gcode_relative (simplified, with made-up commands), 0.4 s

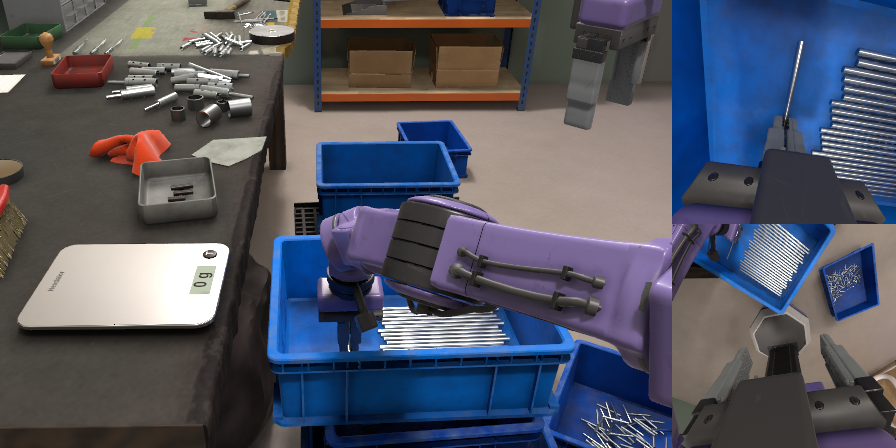R 348 -85 963, 0 0 -100, 0 -100 0, 94. L 611 41 532, 6 -6 -100, -69 -73 0, 7. Camera 74 626 1216, 60 -62 -50, -72 -69 0

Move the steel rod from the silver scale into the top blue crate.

T2 G91 G1 X0.0 Y0.0 Z0.0 A0.0 B0.0 C0.0 S29.7
